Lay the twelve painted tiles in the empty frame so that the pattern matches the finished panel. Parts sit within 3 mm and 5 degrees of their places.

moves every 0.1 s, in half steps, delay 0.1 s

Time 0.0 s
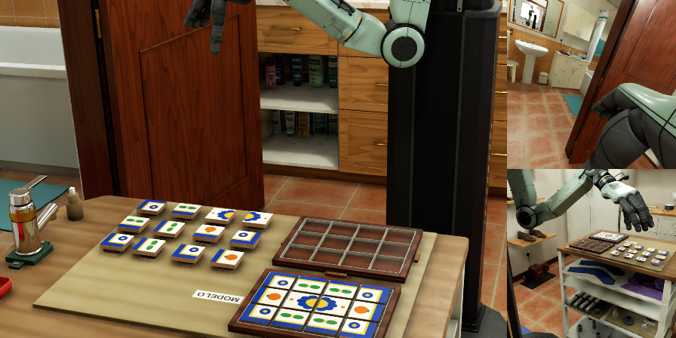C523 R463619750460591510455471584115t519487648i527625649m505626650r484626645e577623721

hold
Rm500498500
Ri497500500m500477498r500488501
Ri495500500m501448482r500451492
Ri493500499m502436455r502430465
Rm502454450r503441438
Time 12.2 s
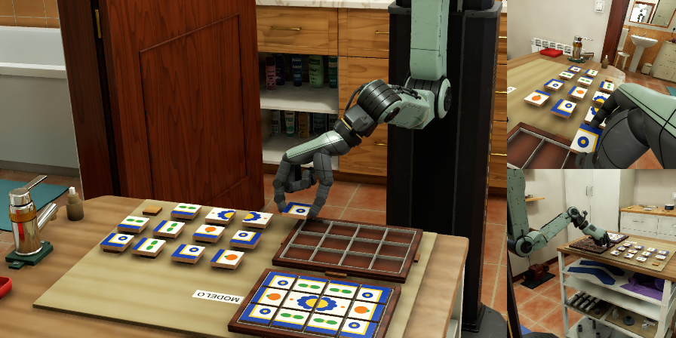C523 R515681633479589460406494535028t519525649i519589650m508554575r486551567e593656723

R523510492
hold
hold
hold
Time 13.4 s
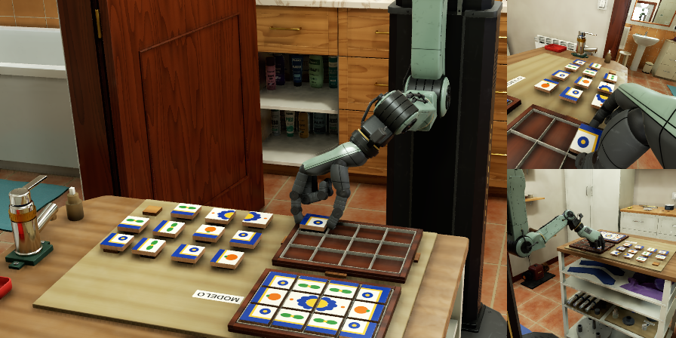C523 R522685630480589459406495533030t519523649i519590650m508554575r486551567e594656725

Ri500501500
Rt500497500i500503500
Rt500494500i500506500m500499504r500499504
Rt500495500m500499507r500499506
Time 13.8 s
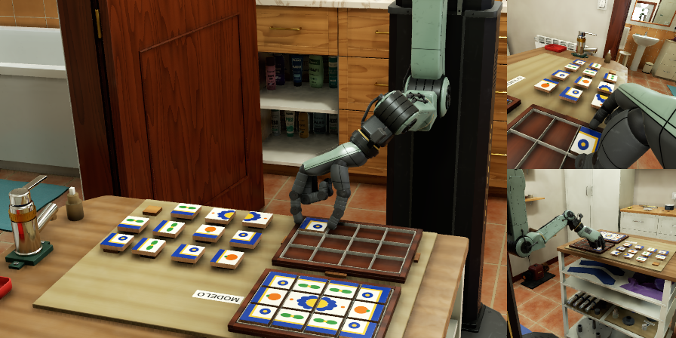C523 R522685630480589459406495533031t519522649i519591650m508554575r486551567e594656725

Ri500502500m500501508r500499507
Ri500499500m500500507r501499507
R500496500t501500500m500500507r501499506
R500490500m500499505r500499504
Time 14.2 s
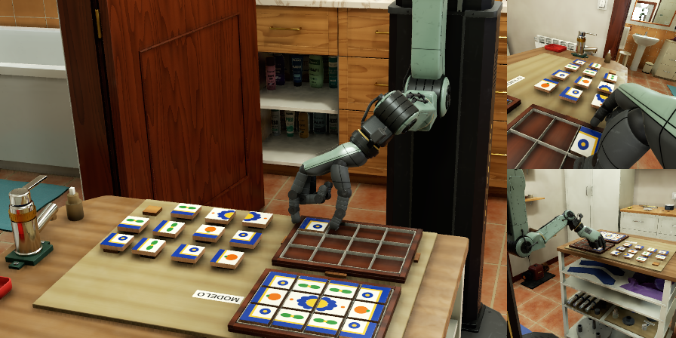C523 R522685630480589459406495533038t519517649i519596650m508553584r486550575e594656725

R500480500r500499502
R491472504r500499501
R476468509502500499500m500500501
R453476517503500497500
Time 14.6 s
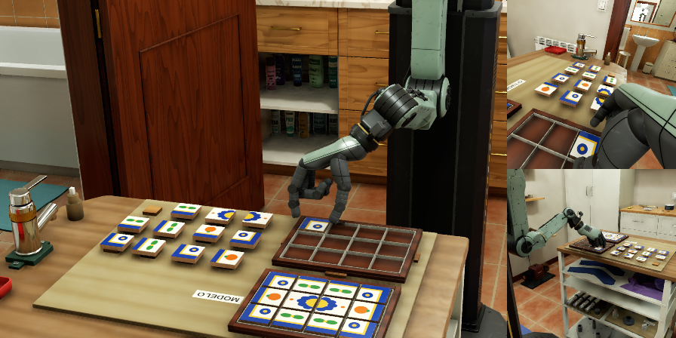C523 R520681631481589459406495533037t520517649i519595650m508552589r487548579e593656723

R426492525503502497500
R409504533503502497500
R406512535503502497500
R419514531504502498500
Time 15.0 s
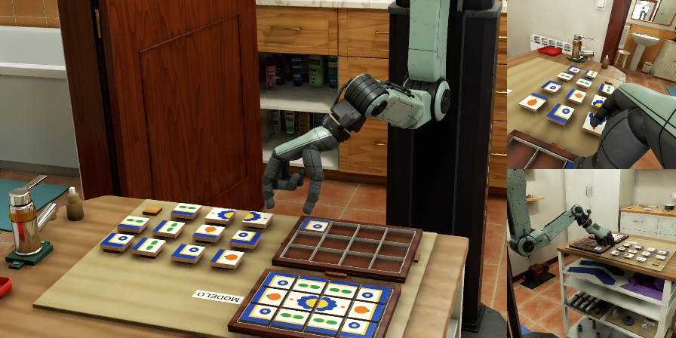C523 R506679636483591461406497534037t520517649i519595650m508552590r487548579e591656719

R444512522504502498500
R468508512
R487504506
hold
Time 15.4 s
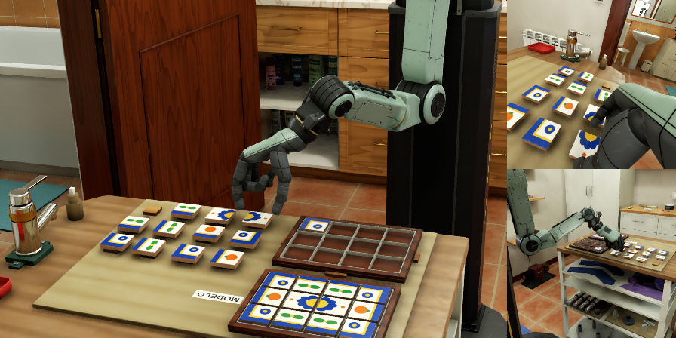C523 R493681640485592463406498535037t520517649i519595650m508552590r487548579e587656716

hold
hold
R503514501
R505528502498500501500
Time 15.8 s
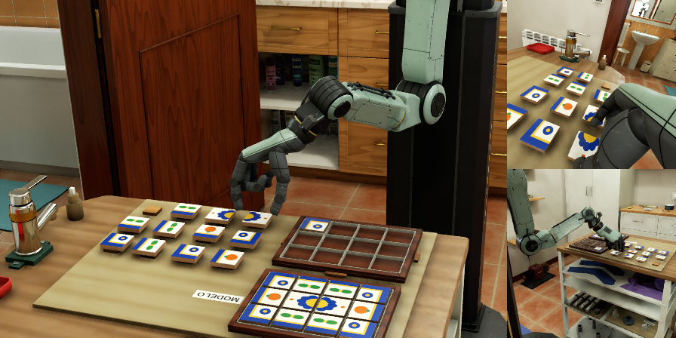C523 R492682641484592463406498535037t520517649i519595650m508552590r487548579e587656716

R503528501
R499520498t500502500i500498500
R498510496t500505500i500495500
Ri500495500
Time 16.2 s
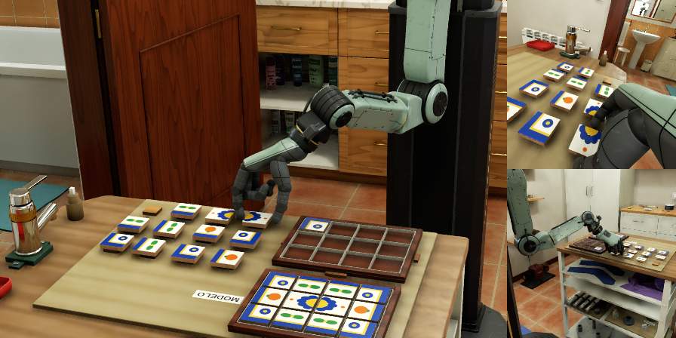C523 R493687641484591463406498535037t520518649i519594650m508552590r487548579e589656717

R499500498t500505500i501494500
Rt499504500i500495500
Rt500500499i500498500
Rt500504499i500495499m500500499r500500499
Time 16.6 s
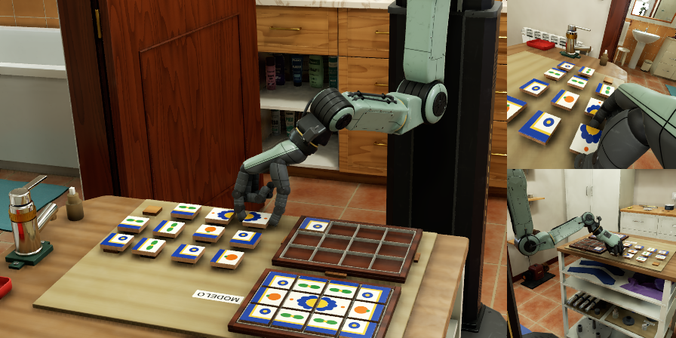C523 R493688640484591463406498535029t520522649i520589650m508552590r487548579e589656717

Rt501508498i501491498m500499496r500500497
R500496500t501510499i501490498r500500496
R500490500t501510499m500500496
R500480500t501511499i501490499m500500496r500500497
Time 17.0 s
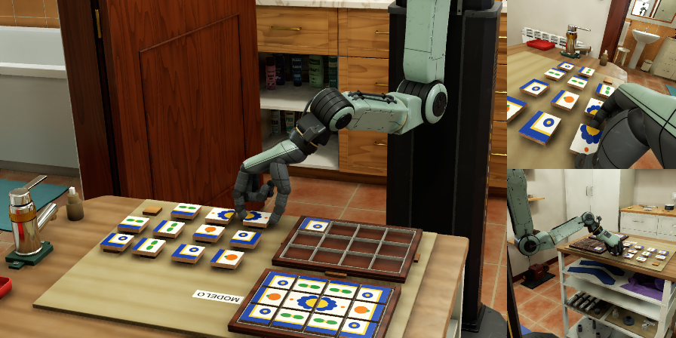C523 R493687640484591463406498535028t519523648i519587650m508552586r487548576e589656717

R502468499m500500496r500500497
R516462491m500500496r500500497
R532462479m500500496r500501497
R558474462m500500496r500501497
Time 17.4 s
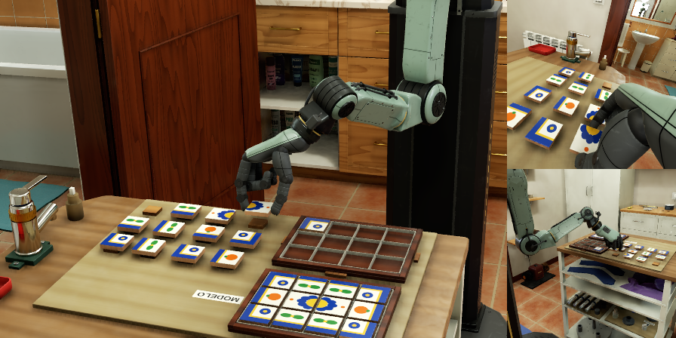C523 R495680639484591462406498535027t520524649i519588650m508552581r487548572e588656716

R579484446
R592494438m500501498r500501497
R600502434
R602510431
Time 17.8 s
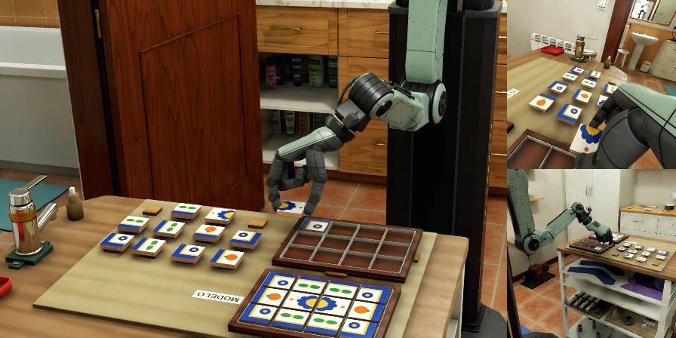C523 R513677627483591463406497535028t520524649i519588650m508553577r487550569e589656715

R601516432m500501498r500502499
R596522436
R586524443
R565520455
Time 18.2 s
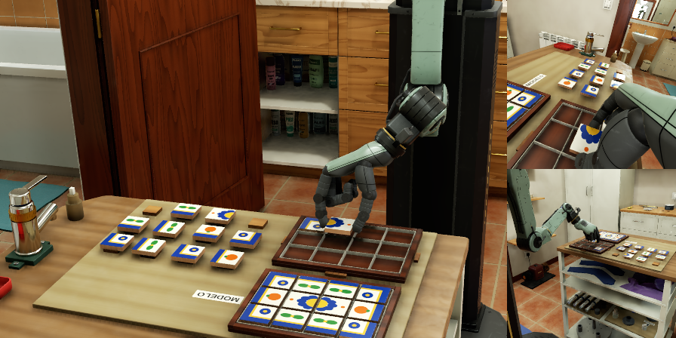C523 R535681613483591463406497535028t520524649i519588650m508554575r487552567e589655710

R542514472
R520508486
hold
R500500500
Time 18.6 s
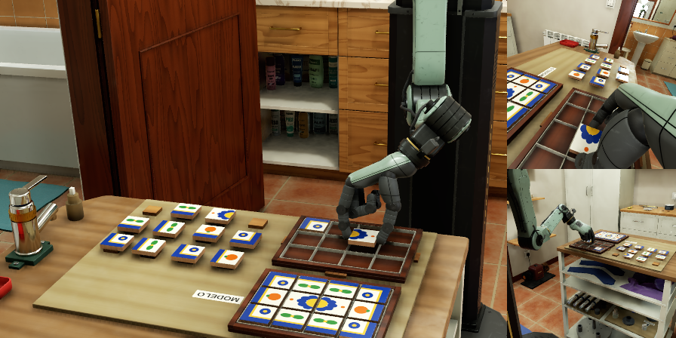C523 R543683608483591463406497535028t520524649i519588650m508554575r487552567e590655705

hold
hold
R500506500502500499500
R498512501
R498512501
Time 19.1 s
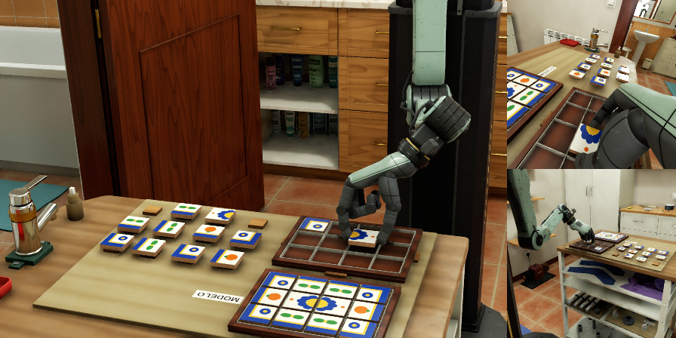C523 R543684608484592463406498535028t520524649i519588650m508554575r487552567e590655705

R500510500t500507499i501492499
R500506500t500502500i500497500
Rt500499500i500501500
hold
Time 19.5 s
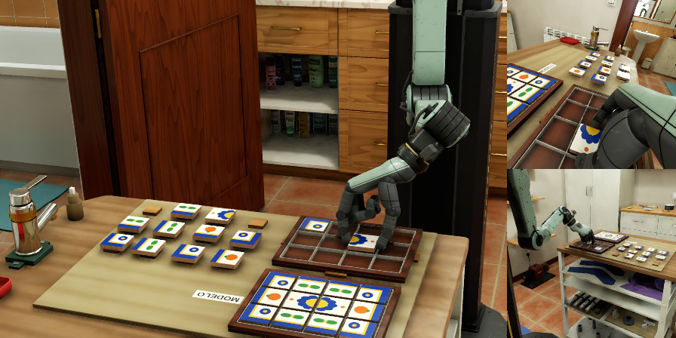C523 R543686608484592463406498535029t519523649i519588650m508554575r487552567e590655705

Rt500499500i500501500
Ri500501500
Rt500497500i500503500
Rt500495500i500506500m500499504r500499503
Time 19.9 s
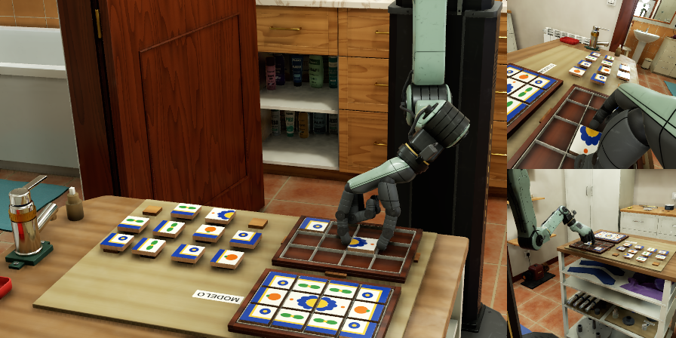C523 R543686608484592463406498535031t519521649i519590650m508554575r487552567e590655705

Rm500499507r500499506
Rt500498500i500502500m500500507r500499506
R500498500m500500507r500499507
R500492500m500500507r500499506
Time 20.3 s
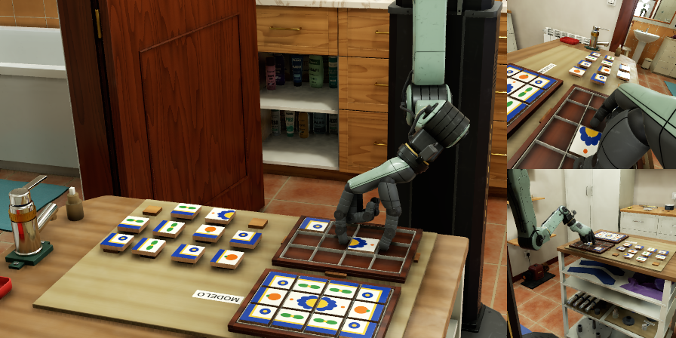C523 R543686608484592463406498535038t519517649i519595650m508553582r487551573e590655705

R500480500r500498505
R493470499m500500504
R478468499
R456470500
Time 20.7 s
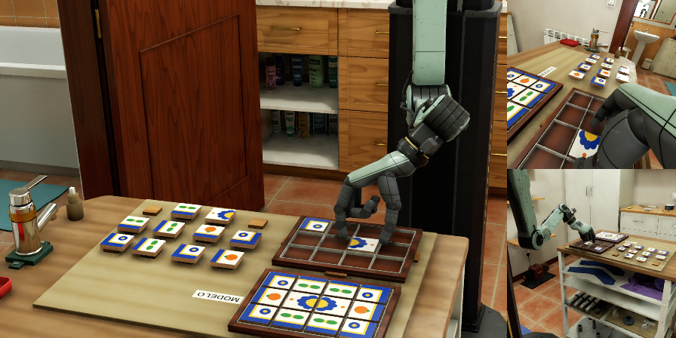C523 R542682608484592463406498535038t519517649i519595650m508553589r487549579e590655704

R428478500498500501500
R403488501
R390496500498500501500
R384500501
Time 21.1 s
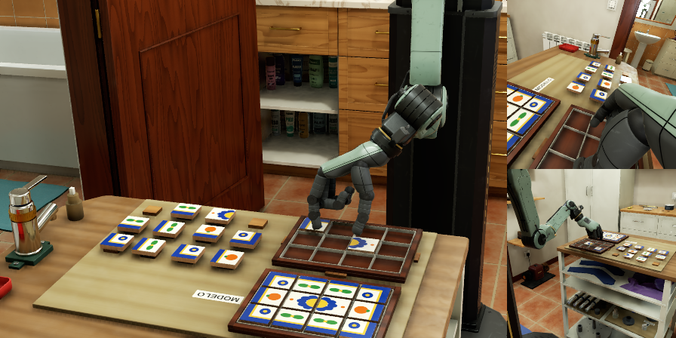C523 R527677607484591463406498535038t519517649i519595650m508553590r487548579e587654701

R382500502497502503500
R383500503
R383500503497500503500
R384502501495500503500
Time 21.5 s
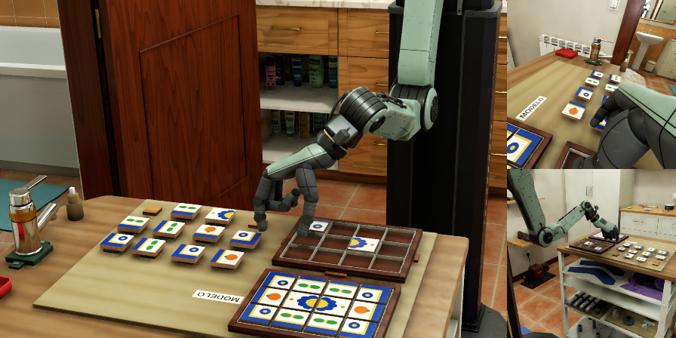C523 R501677607484591462406498535038t519517649i519595650m508553590r487548579e579652696

R384508501
R386512502
R393516501497500503500
R406516502
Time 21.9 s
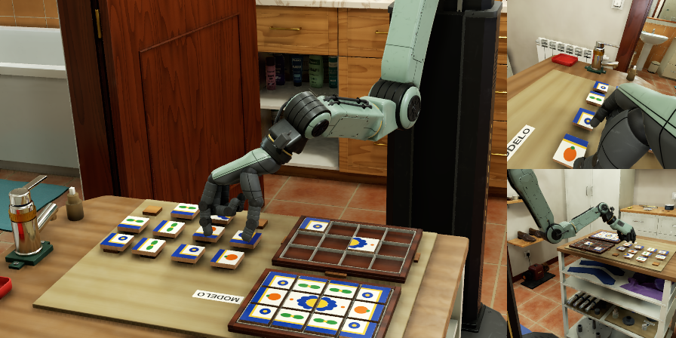C523 R475679607484590460406499535038t519517649i519595650m508553590r487548579e567648689

R433514502
R461508501499502503500
R485504500
hold
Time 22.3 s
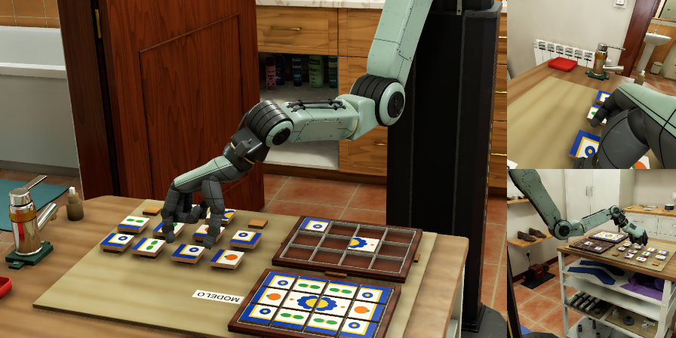C523 R460682607483589458406498535038t519517649i519595650m508553590r487548579e559644686

hold
hold
R503514501
R503528503498500501500
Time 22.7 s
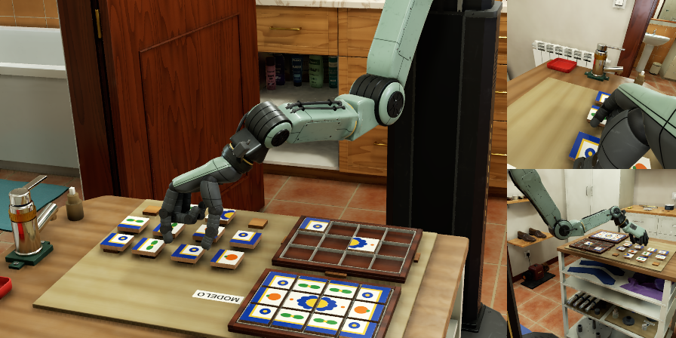C523 R459682608482589458406498535038t519517649i519595650m508553590r487548579e559644686

R503528501
R500522500t500502500i500497500
R499512498t500505500i500494500
R499504498i500494500
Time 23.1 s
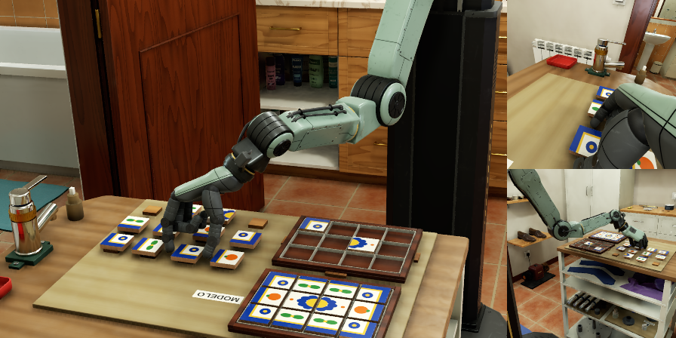C523 R460687608482589458406497535037t519517649i519594650m508553590r487548579e559645687

Rt500505500i500494500
Rt500504500
Rt500500499
Rt501504499i501493498m500500499r500500499
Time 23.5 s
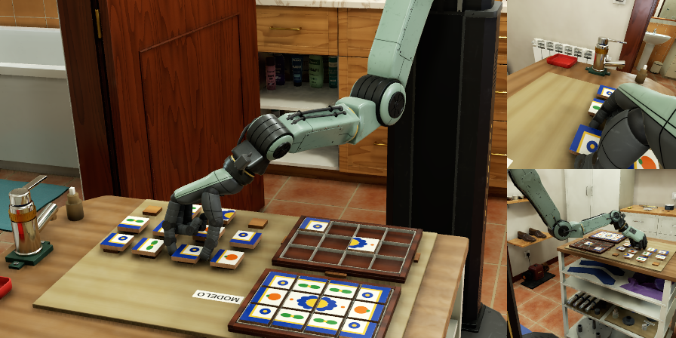C523 R460688607482589458406498535030t519522649i519588651m508553590r487548579e559645687

Rt501508499i502489498m500499496r500500497
R500498500t501511499i502489498r500500496
R500492500m500500496
R500478500t501511498m500500496r500500497
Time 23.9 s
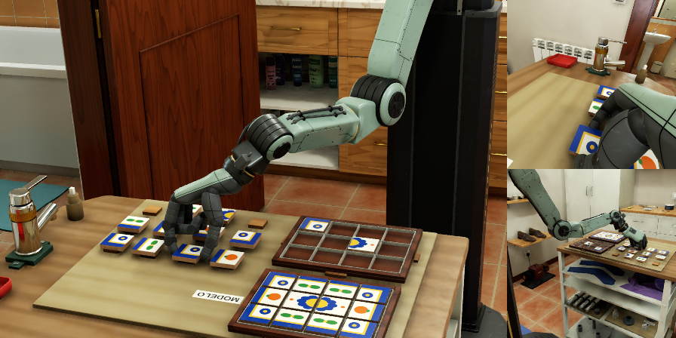C523 R460687607482589458406498535028t520522649i520586650m508552586r487548576e559645687

R502468499m500500496r500500497
R517462499m500500496r500500497
R534462497m500500496r500501497
R560472497m500500496r500501497
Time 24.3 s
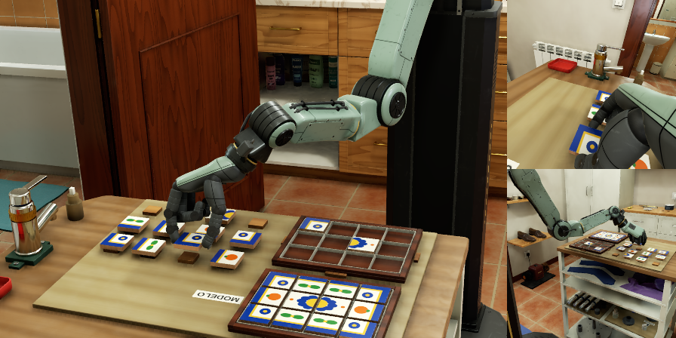C523 R462680607482589458406498535028t520522648i520586650m508552581r487548573e560645687

R583484493
R598492492501500502500m500501497r500501497
R604500492
R609510492501498502500
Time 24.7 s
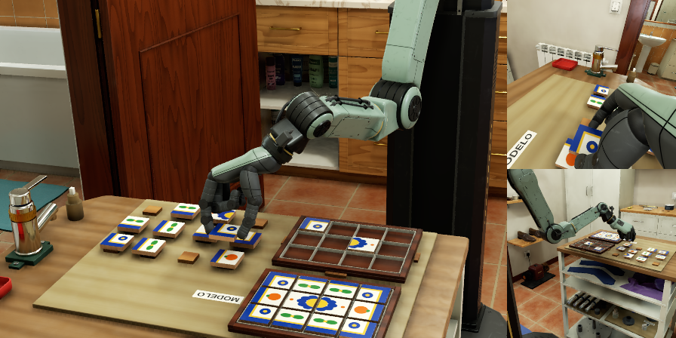C523 R481677606481589458407496535028t520522648i520586650m508553577r487550569e569649690

R609516492m500501499r500502499
R602520492
R591522493502500499500
R568520495503500501500
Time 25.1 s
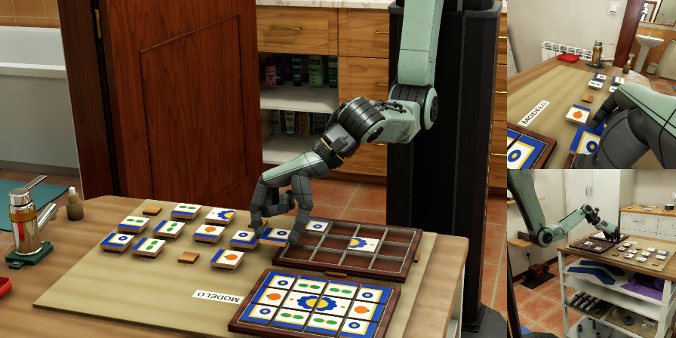C523 R504680605480588458406495535029t520522648i520586650m508554576r487552567e580653697

R544516495
R521508497
R506504499
hold
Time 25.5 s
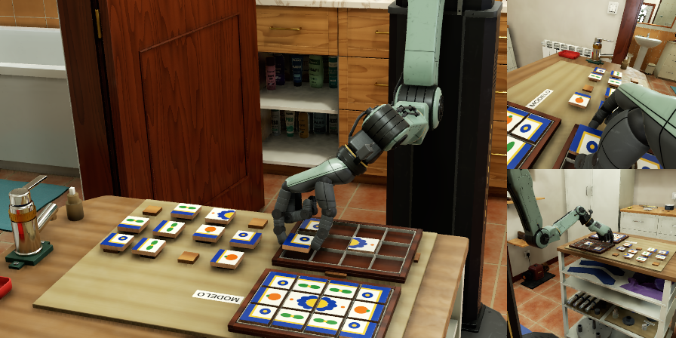C523 R512683604479589459407494535029t520522648i520586650m508554576r487552567e584654699

hold
R498504501501500497500
R496510500
R496510500
R498508501500502500500t501508499i500492499
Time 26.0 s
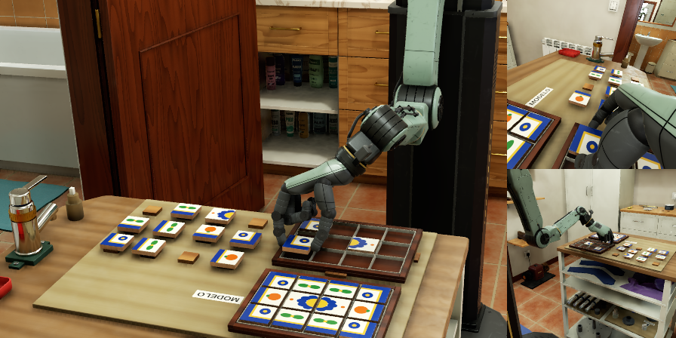C523 R512684604480589459406495535029t520522648i520586650m508554576r487552567e583653699

Rt500503500i500497500
R502502499t500499500i501500500
Ri501500500
Rt500499500i500501500
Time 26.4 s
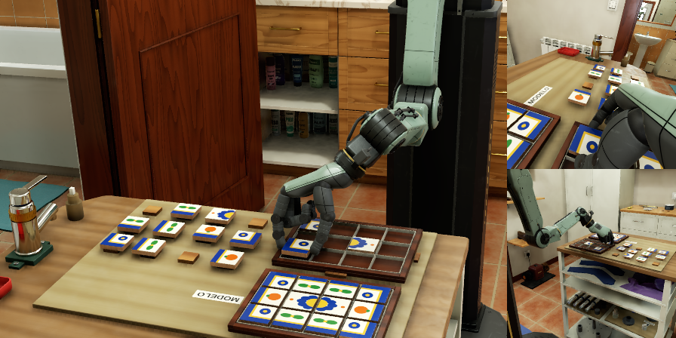C523 R511685604480589460407495536031t520521648i520587650m508554576r487552567e583653699

Rt500499500i500501500
Rt500497500i500503500
Rt500496500i500507500m500499504r500498503
Rt500497500m500499507r500497507
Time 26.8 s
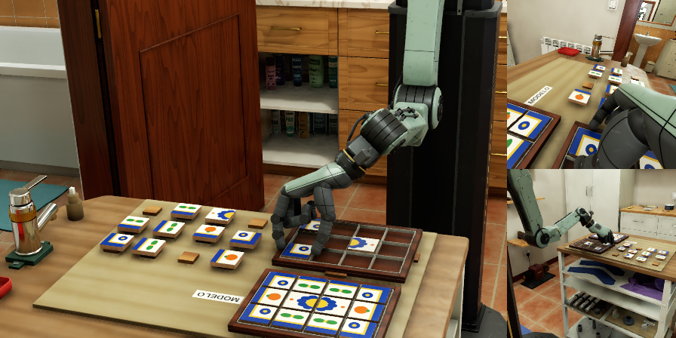C523 R511685604480589460407495536034t519519648i520590650m508554576r487552568e583653699

Rt500499500m500501508r500497508
R500498500m500500507r500499507
R500490500t500501500m499500506r500500505
R500478500m499499505
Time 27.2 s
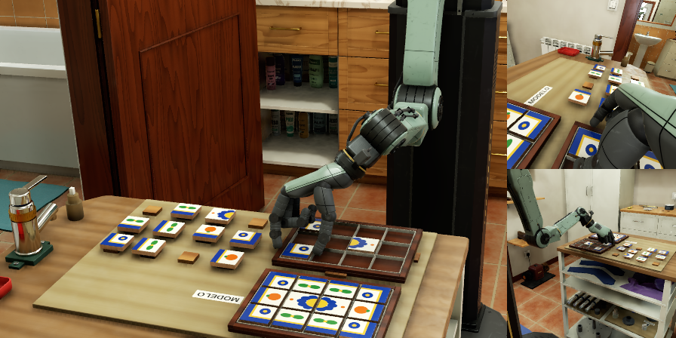C523 R511685604480589460407495536039t519517648i520595650m508554584r487549576e583653699

R491472500r500500502
R472470497
R445478495499498498500
R414492491
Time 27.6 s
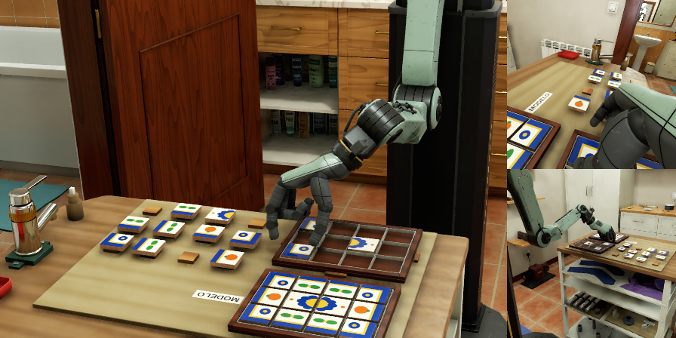C523 R509680604480589459407495536037t519518648i520595650m507553589r487549579e582653697

R396504489499498498500
R392514490499500498500
R408516492499500498500
R436512494
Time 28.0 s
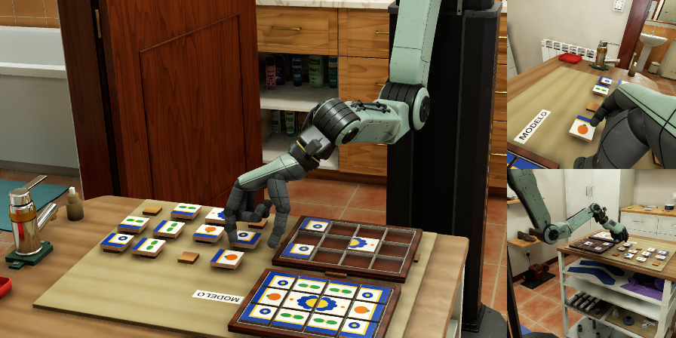C523 R488680601482589459406497535037t519518648i520595650m507553589r487549579e572649690

R463506497500500500500
R487502500
hold
hold
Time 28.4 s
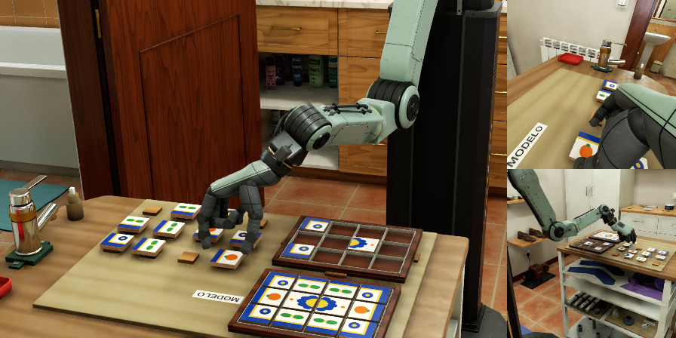C523 R478682601484590459406498534037t519518648i520595650m507553589r487549579e567647686

R500500500
R501508502
R503522505
R502526504
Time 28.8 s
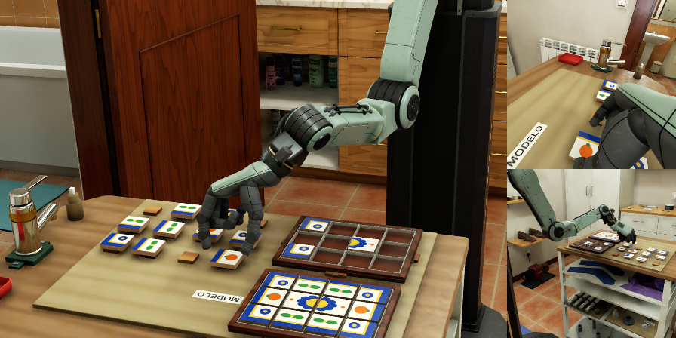C523 R478682601483590459406498534037t519518648i520595650m507553589r487549579e567647687

R500524500
R499516498t500503500i499496499
R499508498t500505500i499495499
R499502498i500495500
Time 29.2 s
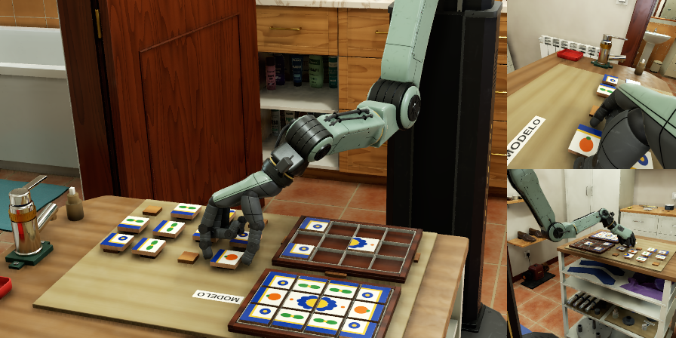C523 R478687601483590459406498534036t519518648i520594650m507553589r487549579e568648687

Rt500504500i500496500
Rt500503500i500496500
Rt500503500i500496500
Rt500501500i500497500
R500498500t501505499i501494499m500500498r500500498
R500496500t501509499i501490499m501500496r500500496
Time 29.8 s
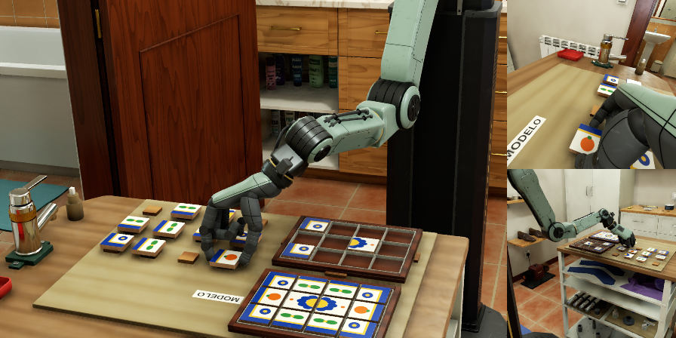C523 R478688601483590459406498534029t519523649i519589650m507552589r487549579e568647687

R500486500
R502472499t501510499i501490499m500500496r500500497
R510464502t501511498i501489498m500500496r500500497
R522460510m500500496r500500497
